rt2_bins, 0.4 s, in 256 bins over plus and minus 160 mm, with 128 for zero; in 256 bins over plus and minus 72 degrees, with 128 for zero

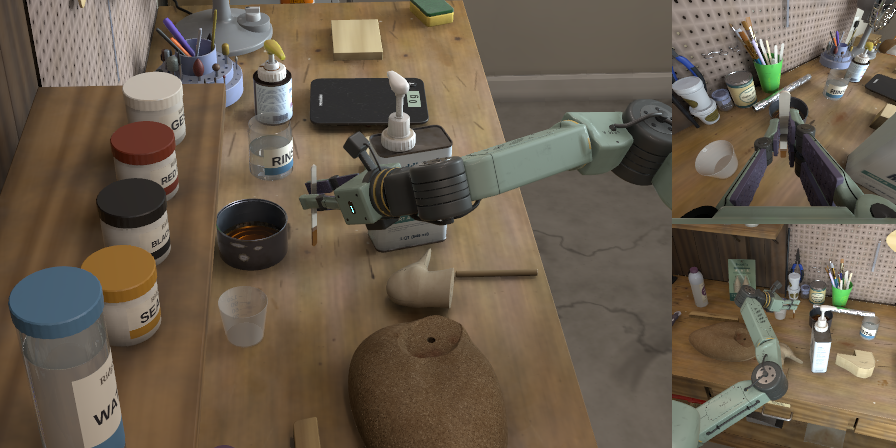R 897 -263 1076, 61 -63 -47, -72 -70 1, 8. Base. Camera 952 1031 1980, -5 -80 -59, -100 7 0

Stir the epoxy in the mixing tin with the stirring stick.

0 68 201 132 128 128 137 255 128 128 128
